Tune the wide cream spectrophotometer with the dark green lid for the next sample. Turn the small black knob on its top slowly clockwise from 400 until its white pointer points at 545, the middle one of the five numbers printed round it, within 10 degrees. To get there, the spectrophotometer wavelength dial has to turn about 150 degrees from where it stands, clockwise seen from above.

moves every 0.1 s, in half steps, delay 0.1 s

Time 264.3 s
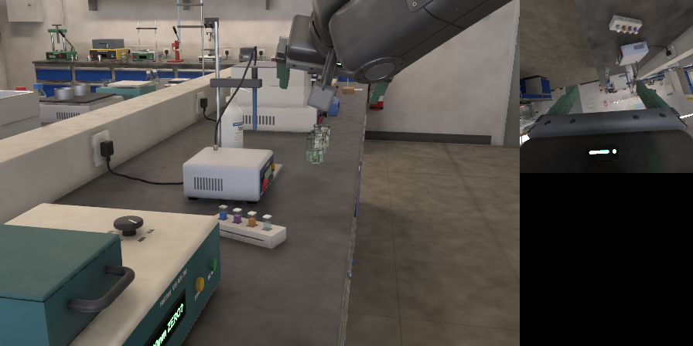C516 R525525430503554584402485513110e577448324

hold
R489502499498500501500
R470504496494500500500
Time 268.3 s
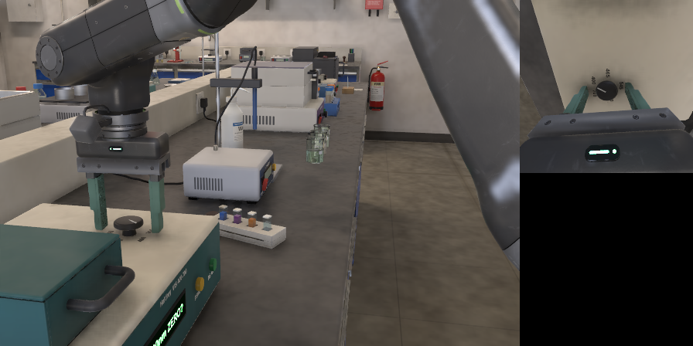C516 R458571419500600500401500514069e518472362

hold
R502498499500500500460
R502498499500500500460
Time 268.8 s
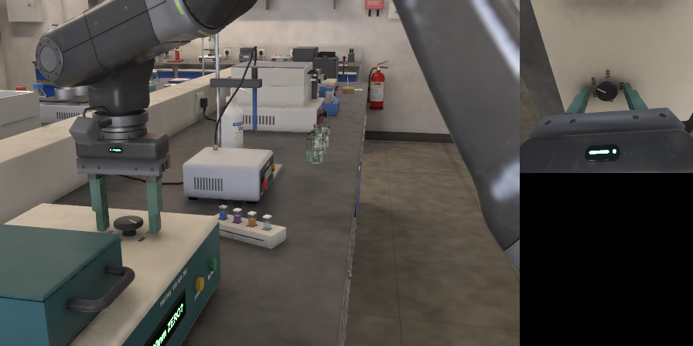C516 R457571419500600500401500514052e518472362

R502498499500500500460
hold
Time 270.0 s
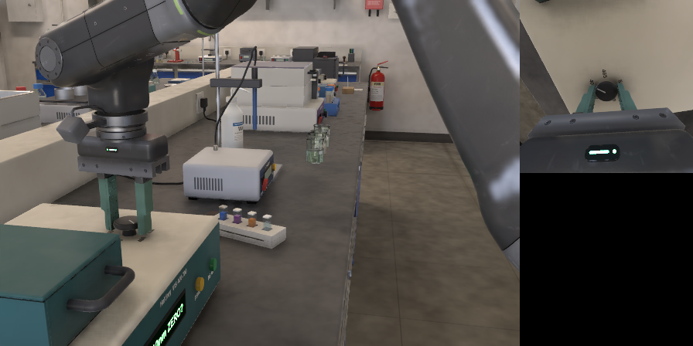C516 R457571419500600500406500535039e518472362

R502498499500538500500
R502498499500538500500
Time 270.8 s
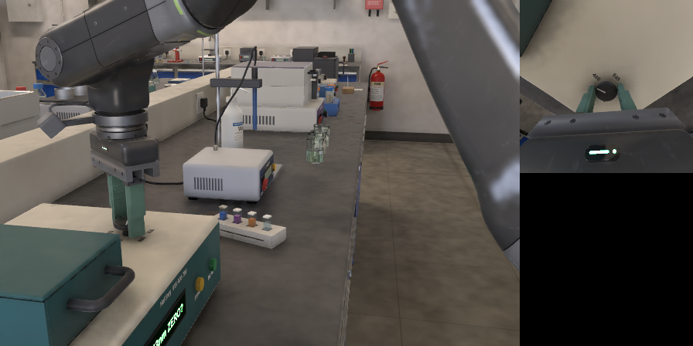C516 R457571419500600500440500580039e518472362

R502498499500536500500
R502498499500536500500
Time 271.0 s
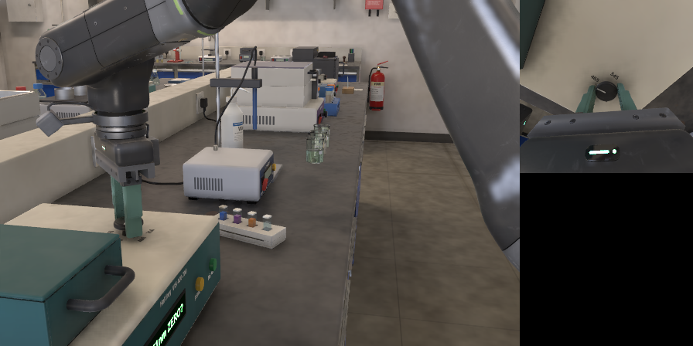C516 R457571419500600500452500588039e518472362

R502498499500536500500
R502498499500538500500
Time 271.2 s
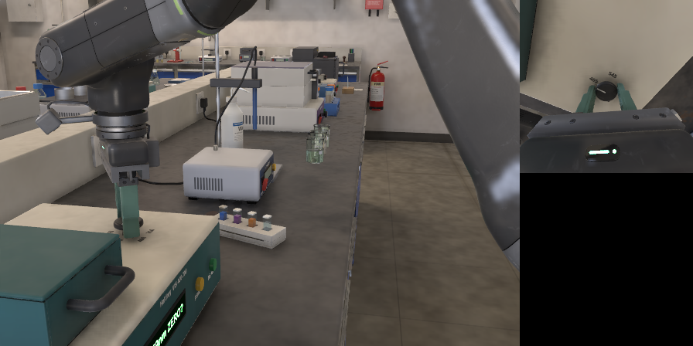C516 R457571419500600500465500594039e518472362

R502498499500538500500
R502498499500536500500
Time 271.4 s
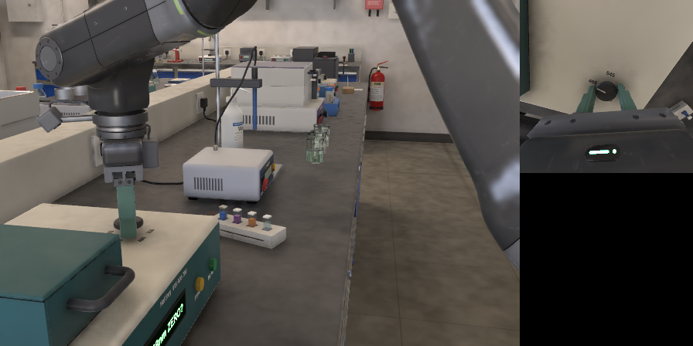C516 R457571419500600500479500598039e518472362

R502498499500536500500
R502498499500536500500
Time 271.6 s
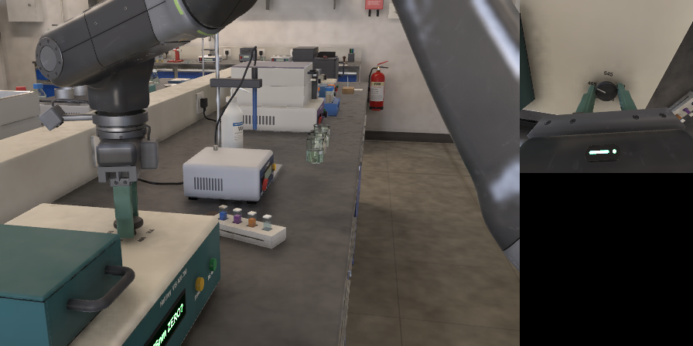C516 R457571419500600500493500600039e518472362

R502498499500536500500
R502498499500536500500
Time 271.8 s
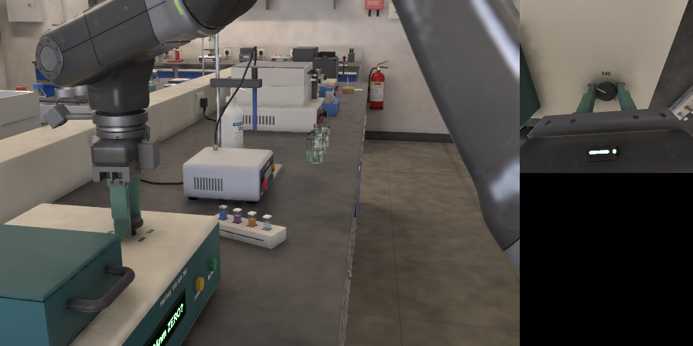C516 R457571419500600500507500600039e518472362

R502498499500536500500
R502498499500536500500
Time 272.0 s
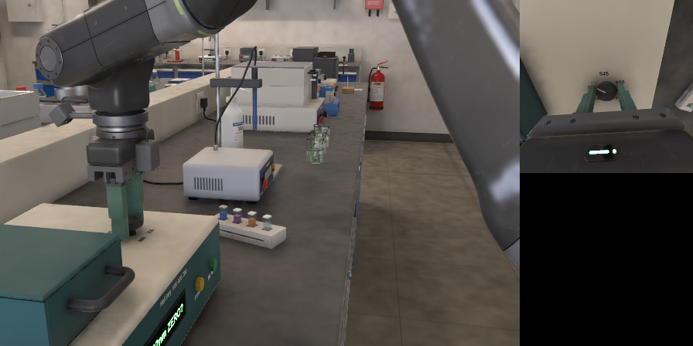C516 R457571419500600500521500598039e518472362

R502498499500536500500
R502498499500536500500
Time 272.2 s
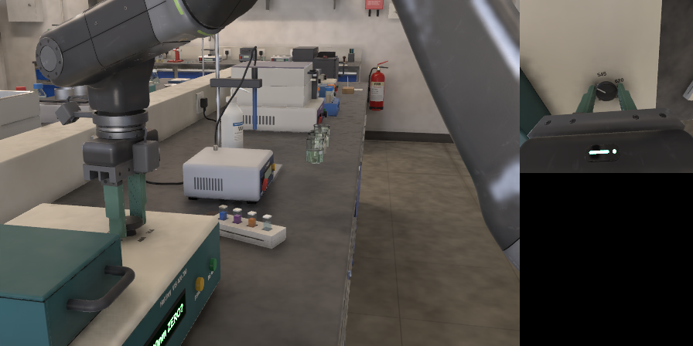C516 R457571419500600500531500595039e518472362

R502498499500536500500
R502498499500536500500
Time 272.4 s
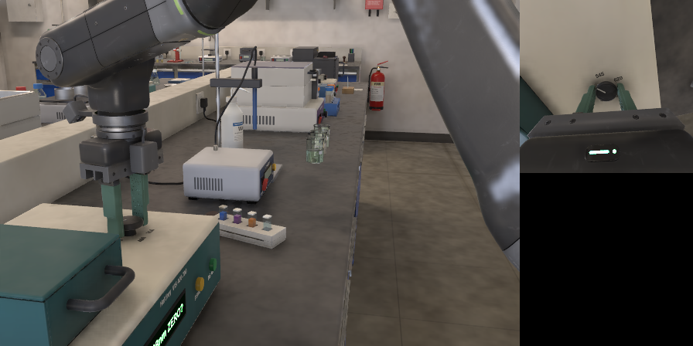C516 R457571419500600500544500590039e518472362

R502498499500536500500
R502498499500536500500
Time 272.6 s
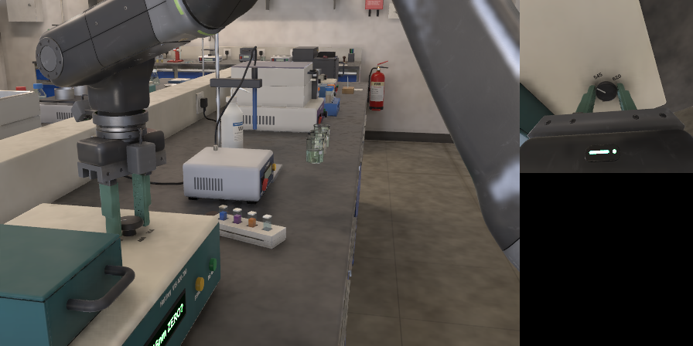C516 R457571419500600500559500580039e518472362

R502498499500536500500
R502498499500536500500
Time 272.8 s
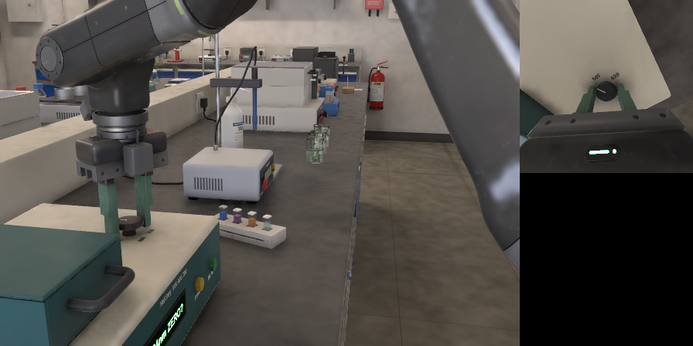C516 R457571419500600500570500571039e518472362

R504498499500536500500
R504498499500536500500
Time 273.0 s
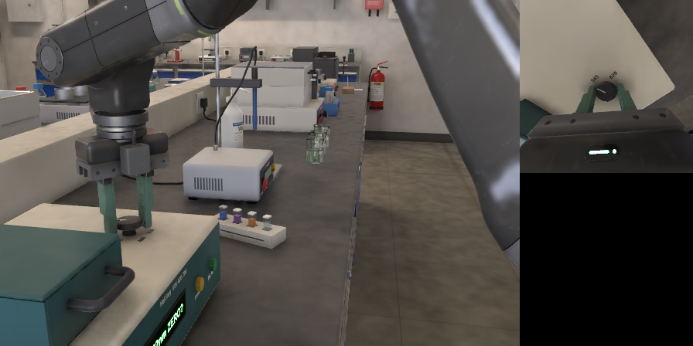C516 R457571419500600500579500561039e518472362

R504498499500528500500
R502498499500518500500
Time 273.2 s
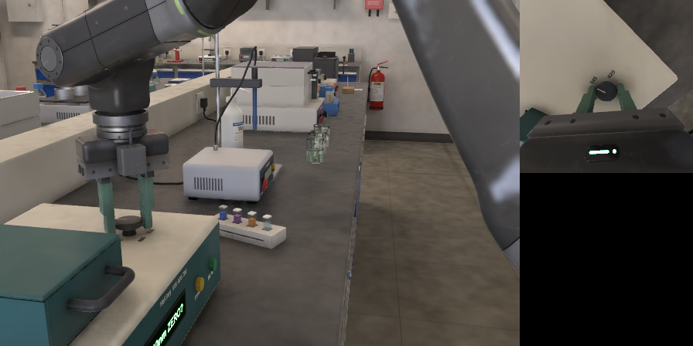C516 R457571419500600500587500550039e518472362

hold
hold
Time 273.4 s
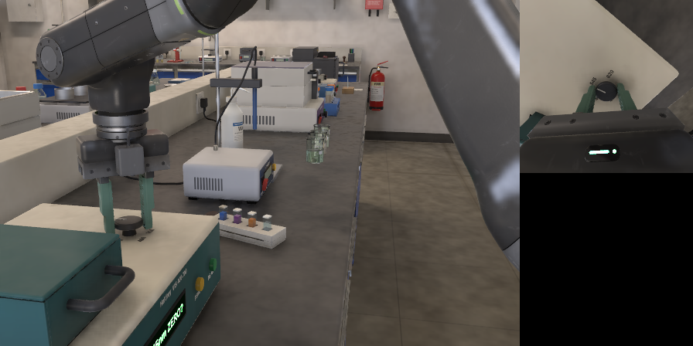C516 R457571419500600500589500545039e518472362

R502498499500500500529
hold
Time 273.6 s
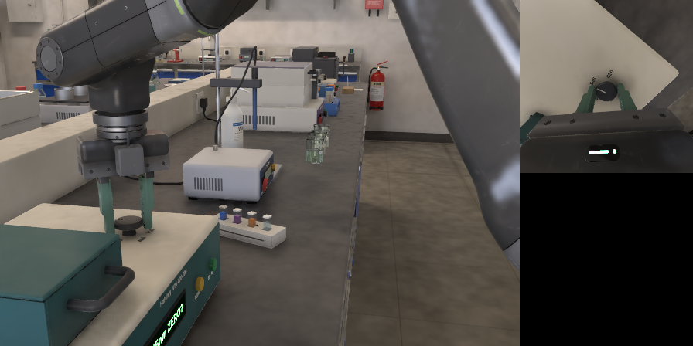C516 R457571419500600500589500545039e518472362

hold
hold
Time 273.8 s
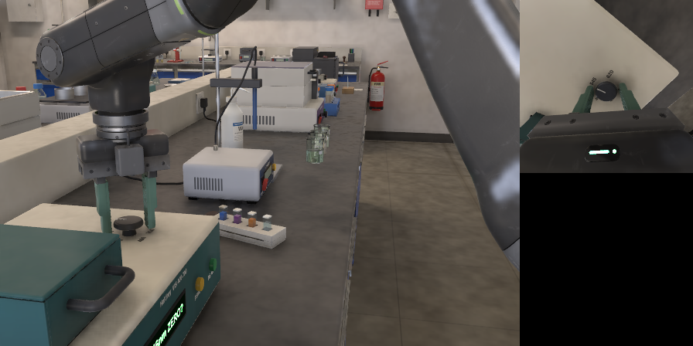C516 R457571419500600500589500545058e518472362

hold
R502500499
R502496499
R502482499
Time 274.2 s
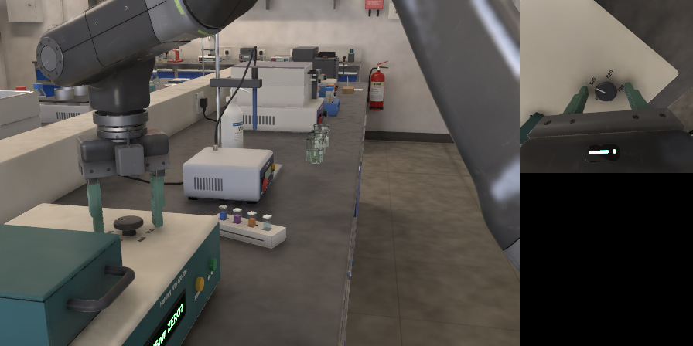C516 R457571419500600500589500545068e518472362

R502466499501500502500
R502448499507500510500
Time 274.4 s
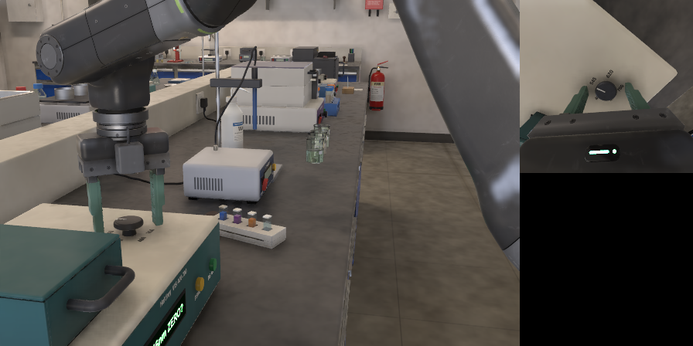C516 R457571419500600500589500545068e519472362

R502434499514500521500
R505426496522500533500
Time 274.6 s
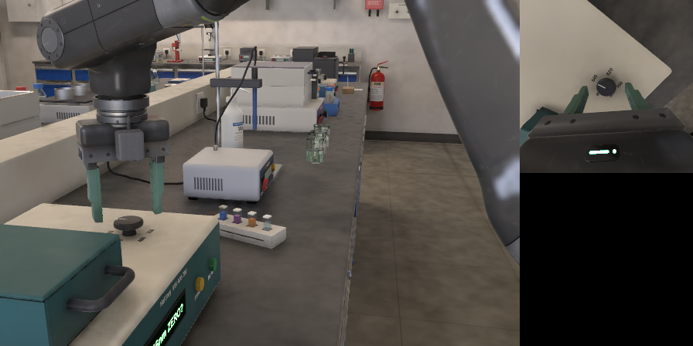C516 R457566420498600501589501545068e522469360

R507428494527500542500
R510436493530500546500
